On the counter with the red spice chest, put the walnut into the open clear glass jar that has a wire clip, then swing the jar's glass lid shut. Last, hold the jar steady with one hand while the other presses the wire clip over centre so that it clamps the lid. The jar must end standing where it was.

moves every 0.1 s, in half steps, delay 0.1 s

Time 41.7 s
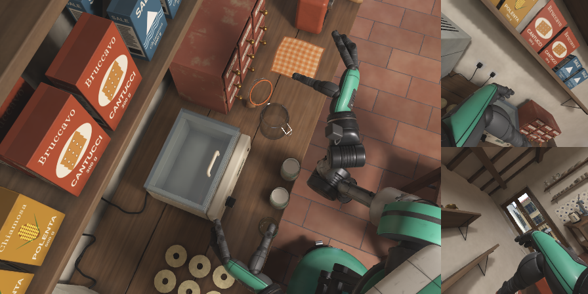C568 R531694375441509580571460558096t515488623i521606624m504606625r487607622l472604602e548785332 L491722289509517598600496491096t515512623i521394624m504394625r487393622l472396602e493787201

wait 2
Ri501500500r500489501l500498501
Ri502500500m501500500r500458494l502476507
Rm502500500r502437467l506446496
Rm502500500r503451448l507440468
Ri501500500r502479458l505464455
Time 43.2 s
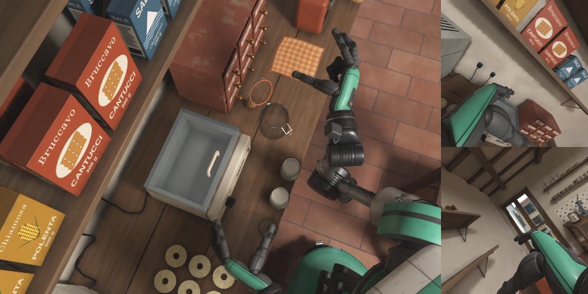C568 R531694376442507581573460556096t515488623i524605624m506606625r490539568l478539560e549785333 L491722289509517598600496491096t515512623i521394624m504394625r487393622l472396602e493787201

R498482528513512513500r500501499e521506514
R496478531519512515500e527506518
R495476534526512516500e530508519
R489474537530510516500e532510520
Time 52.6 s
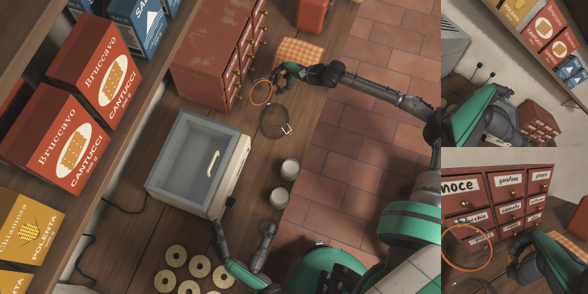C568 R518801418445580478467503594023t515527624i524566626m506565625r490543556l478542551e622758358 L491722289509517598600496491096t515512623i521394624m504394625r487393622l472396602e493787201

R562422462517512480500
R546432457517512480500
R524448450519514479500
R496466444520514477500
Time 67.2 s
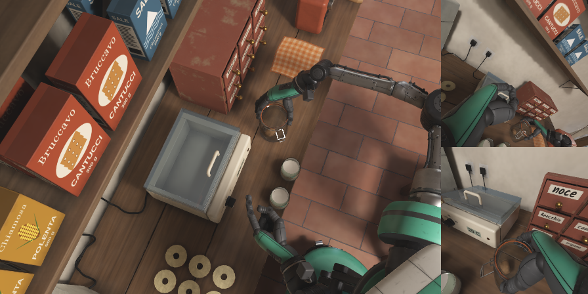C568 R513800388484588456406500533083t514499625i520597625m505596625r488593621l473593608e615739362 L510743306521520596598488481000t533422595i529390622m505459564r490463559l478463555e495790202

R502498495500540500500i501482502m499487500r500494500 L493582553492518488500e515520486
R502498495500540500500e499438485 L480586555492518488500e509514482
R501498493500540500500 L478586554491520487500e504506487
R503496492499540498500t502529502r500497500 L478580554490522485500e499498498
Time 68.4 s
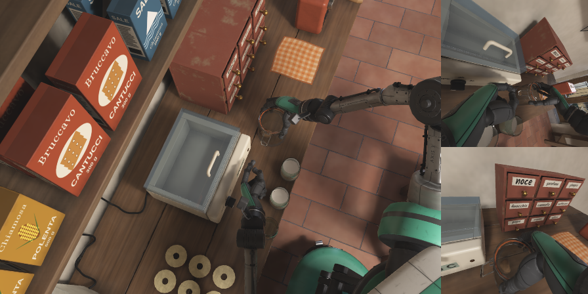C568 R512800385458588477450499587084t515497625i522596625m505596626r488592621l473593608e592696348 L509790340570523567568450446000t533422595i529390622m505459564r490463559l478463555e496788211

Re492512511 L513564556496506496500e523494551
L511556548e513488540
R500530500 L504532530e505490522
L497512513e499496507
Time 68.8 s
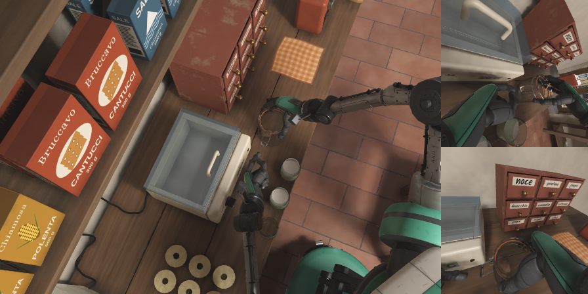C568 R512800385458588477450498586083t516499625i522597625m505596625r488593621l473593608e592696349 L512803350575521562562446443000t533422595i529390622m505459564r490463559l478463555e500786222

hold
hold
hold
hold
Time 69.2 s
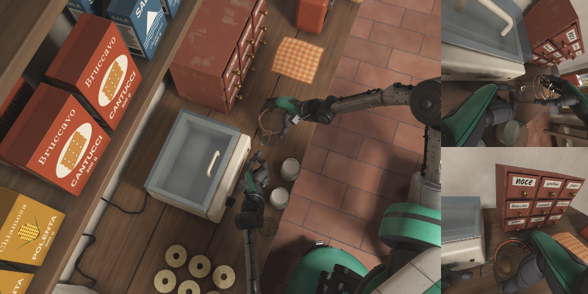C568 R512800385458588478450498586083t516499625i522597625m505596625r488593621l473593608e592696349 L512804351575522563563446444000t533422595i529390622m505459564r490463559l478463555e500786223

L495504507
L492504511
hold
hold
hold
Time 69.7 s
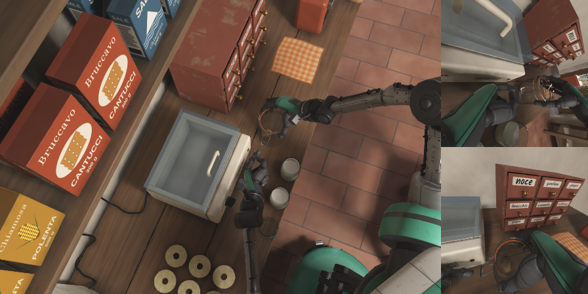C568 R512800385458588478450498586083t516499625i522597625m505596625r488593621l473593608e592696349 L512804352575521563563446443000t533422595i529390622m505459564r490463559l478463555e501785223

L507506514e497492508
L519508524e497482517
L520504530e500480522
L512498528e500480522
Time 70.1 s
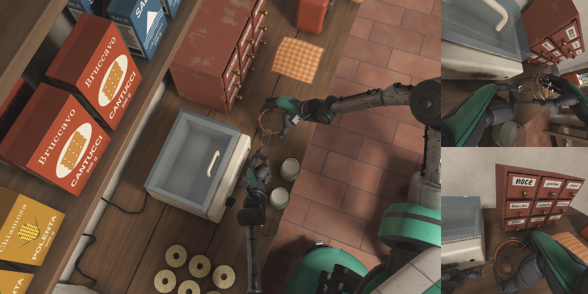C568 R512800385459588478450498586083t516499625i522597625m505596625r488593621l473593608e592696349 L515805354575522562562446443000t533422595i529390622m505459564r490463559l478463555e500784225

L502484517e490474512
L494468505e476466501
L492462497e470464493
L493464495e468462489
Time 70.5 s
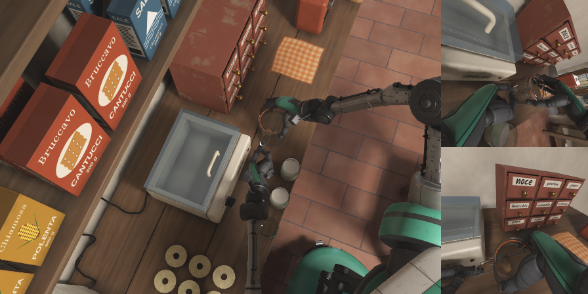C568 R512800385458588478450498586083t517499625i522597625m505596625r488593621l473593608e592696349 L515800356575522563563446444000t533422595i528390622m505459564r490463559l478463555e498778227

L494464496e471460492
L494466501e476458496
L496468506i501500499e483458502
L499470512e487458506
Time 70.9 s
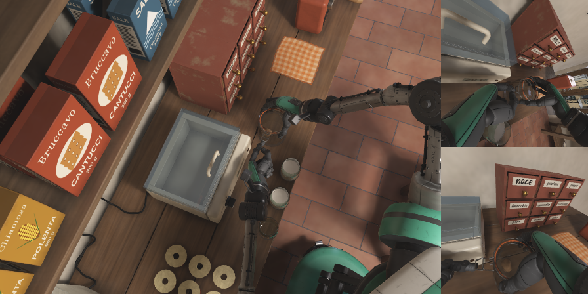C568 R512800385458588478450498586083t517499625i522597625m505596625r488593621l473593608e592696349 L515792355575522563563446444000t533422595i529390622m505459564r490463559l478463555e492770226

L501474515e493466508
L503482514500502500500e496476511
L503492514i499501501e503486510
L504500516i499500501e505494511
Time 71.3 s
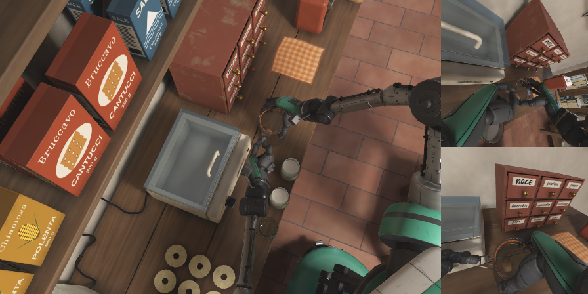C568 R512800385458588478450498586083t517499625i522597625m505596625r488593621l473593608e592696349 L516787356575522562562446443000t533422595i529390621m505459564r490463559l478463555e490762228

L505502518
L505504518
L505502518
L505504518
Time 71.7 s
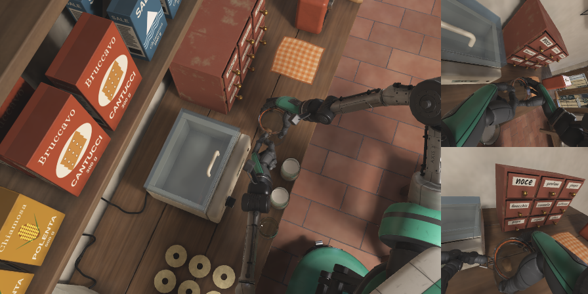C568 R512800385459588478450498586083t517499625i522597625m505596625r488593621l473593608e592696349 L518786359575522562562446443000t533422595i528390622m505459564r490463559l478463555e492762230

L504504516
L505502515
hold
hold
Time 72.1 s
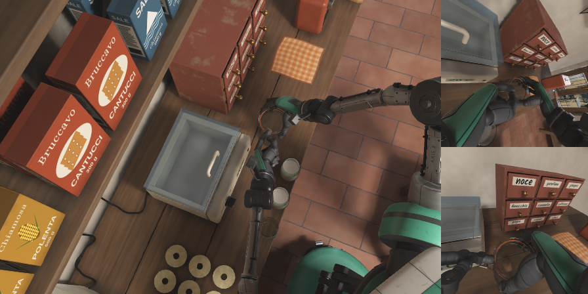C568 R512800385458588478450498586083t517499625i522597625m505596625r488593621l473593608e592696349 L520786361575522562562446443000t533422595i528390622m505459564r490463559l478463555e493762232

hold
hold
hold
L496506506
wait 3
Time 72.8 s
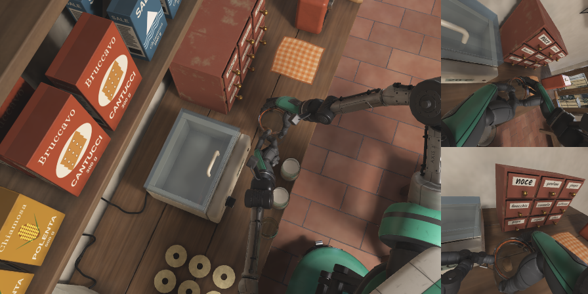C568 R512800385458588478450498586083t517499625i522597625m505596625r488593621l473593608e592696349 L519786361575522562562446443000t533422595i528390622m505459564r490463559l478463555e494762233

L484500490
L472496476
L468500467
L476510470
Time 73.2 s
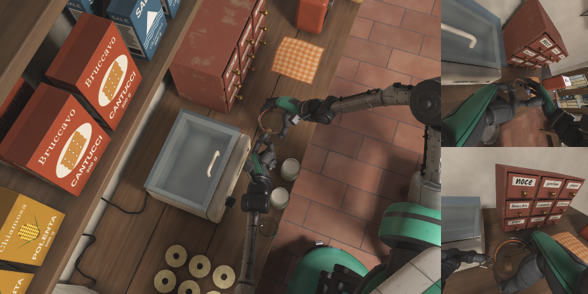C568 R512800385458588478450498586083t517499625i522597625m505596625r488593621l473593608e592696348 L516786357575522562563446443000t533422595i528390622m505459564r490463559l478463555e491762230

L488520486499500498500
L497524504
L501518511e504500504
hold
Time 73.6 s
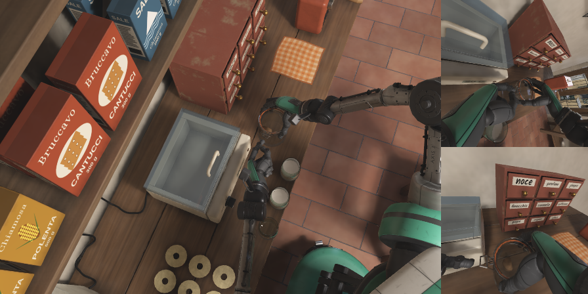C568 R512801385458588478450498586083t517499625i522597625m505596625r488593621l473593608e592696349 L515789354575521562562446443000t533422595i528390622m505459564r490463559l478463555e490764226

hold
hold
L498502510
L501502515
L503502519
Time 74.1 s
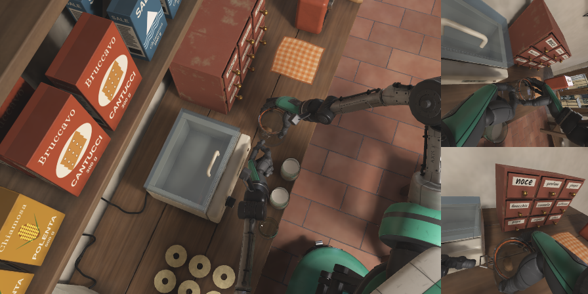C568 R512801385459588478450498586083t517499625i522597625m505596625r488593621l473593608e591696349 L515789355575521562562446443000t533422595i528390622m505459564r490463559l478463555e490763226

L500500518
L502498517
L501498515
L504500516i501500500
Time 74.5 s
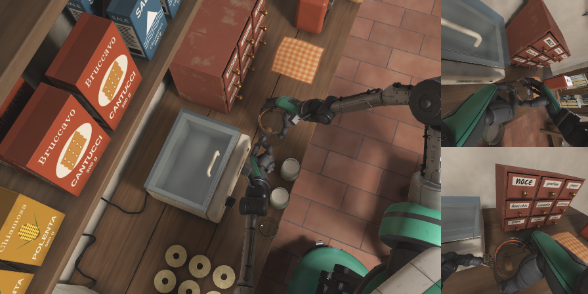C568 R512801385458588478450498586083t517499625i522597625m505596625r488593621l473593608e591696349 L516788357575521562562446443000t533422595i528390622m505459564r490463559l478463555e491763229

L506500517
L509500518i503500500
L510500520
L513502521i504501500
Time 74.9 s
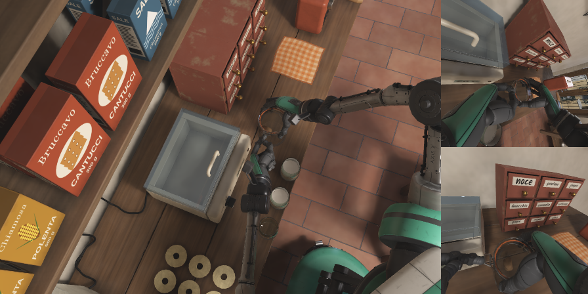C568 R512800385459588478450498586083t517499625i521597625m505597625r488593621l473593608e592696349 L517788359575522563563446444000t533422595i526389621m505459564r490463559l478463555e492762230

R500528500496500497500 L513498521i504503500
L508498516i504505501
Li505505502
Li505506502
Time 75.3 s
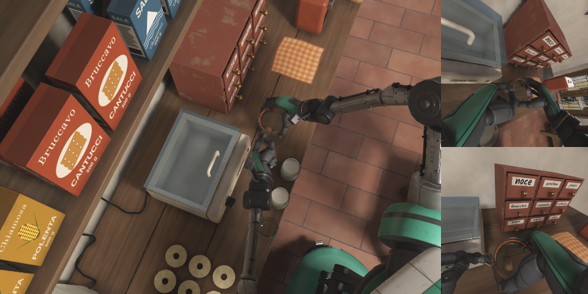C568 R511800385458588478450498587083t517499625i521597625m505596625r488593621l473593608e591696348 L517788361574522563563445445000t533422595i526386619m505459564r490463559l478463555e493762232

L510498511i506504502
L507500510i506505502
R501530497 L501506506i507505502
L493512499i507507502
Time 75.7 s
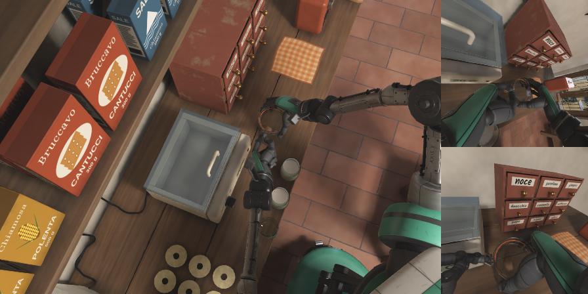C568 R512800385458588478451498587083t517499625i521597625m505597625r488593621l473593608e591696348 L517788361574522564564445446000t533422595i526387620m505459564r490463559l478463555e493762232

L489510487i507507502
L486502476
L479494463e472496458
R502528499 L478492457i499501501
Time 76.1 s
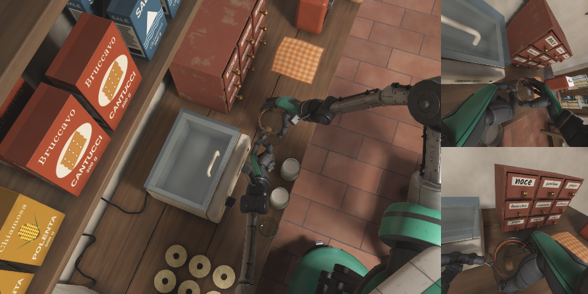C568 R511801385458588478450498587083t518499625i521597625m505596625r488593621l473593608e590695348 L516789357575521563562446444000t533422595i533393622m505459564r490463559l478463555e492764229

L484496472i496497500
Li495496499
L497504504
L498504505
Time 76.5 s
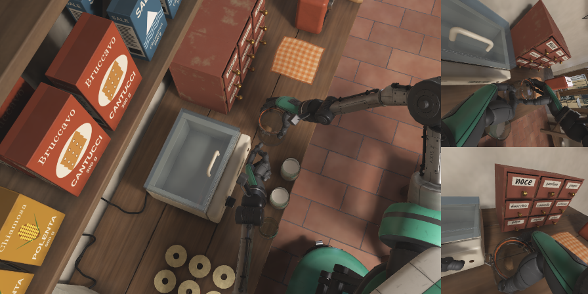C568 R511801385458588478450498587083t518499625i521597625m505597625r488593621l473593608e591696348 L513788351575521563562446443000t533422595i530391622m505459564r490463559l478463555e487763222

hold
hold
R502520499 L480504474
R502510499496496497500 L463508440
R502502504496484497500 L452512419e469506415
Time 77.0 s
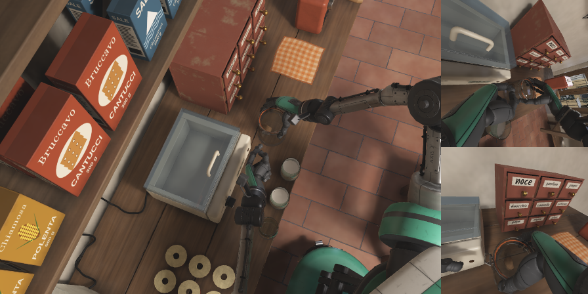C568 R512800385458588478450498587083t518499625i521597625m505597625r488593621l473593608e591695348 L512788349575521562562446443000t533422595i529390621m505459564r490463559l478463555e486763220

R504496507497472499500 L457516419e477506418
R505494511497464499500 L474510448
R503496510498464501500t503531501m499490500r500497500
R501498511500464500500 L504502498
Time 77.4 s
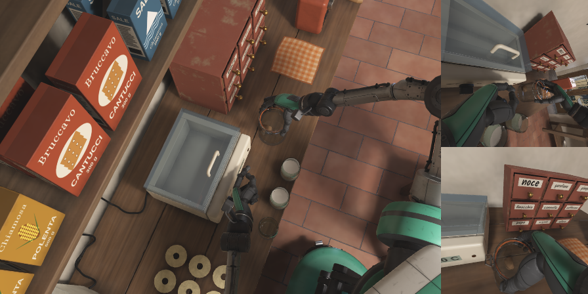C568 R512800386464589471437500577082t515500625i521597625m505597625r487593621l473593608e606706354 L503790334575521563562446444000t533422595i529390621m505459564r490463559l478463555e482764204

R499498507500464500500
R497498504500464500500
R497498504501464502500
R500498504501464502500t504531501r500498501
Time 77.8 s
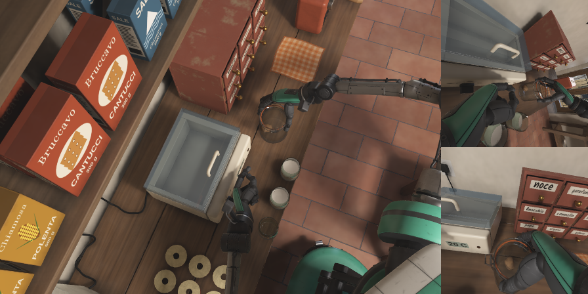C568 R513800387473588462419500558082t516500625i521597625m504597625r487593621l473593608e618727359 L504791334575521562562446444000t533422595i529390621m505459564r490463559l478463555e482764204

R501496506498466501500
R501496506500466500500
R500496509500466500500r500495500
R500496509500466500500
